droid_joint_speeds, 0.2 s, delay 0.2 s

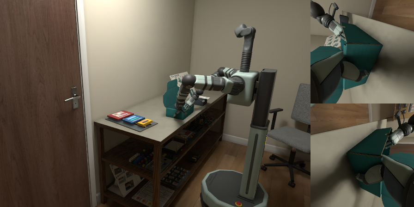R joints 95 40 56 104 16 10 -136, 523 -107 798, 53 -10 -84, 0 99 -11, 6, tips 13 31 103, 17 49 103, 4 52 103, -10 49 100. L joints 103 41 40 105 1 8 -128, 522 128 802, 50 5 -86, -11 99 -1, 4, tips 13 -31 103, 17 -47 104, 4 -49 104, -10 -50 102. Torso joints 698. Base. Camera -232 1632 1413, 51 -81 -29, -84 -54 2

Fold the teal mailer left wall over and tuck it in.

[0.00, -0.01, 0.00, 0.00, 0.01, 0.00, 0.01, 1.00, 0.000, 0.000, 0.000, 0.000, 0.000, 0.000, 0.000, 0.000, 0.000, 0.000, 0.000, 0.000, 0.13, -0.18, -0.02, 0.01, 0.30, 0.08, 0.13, 0.99, 0.000, 0.000, 0.000, 0.000, 0.000, 0.000, 0.000, 0.000, 0.000, 0.000, 0.000, 0.000, -0.001, 0.000, 0.000, 0.00]
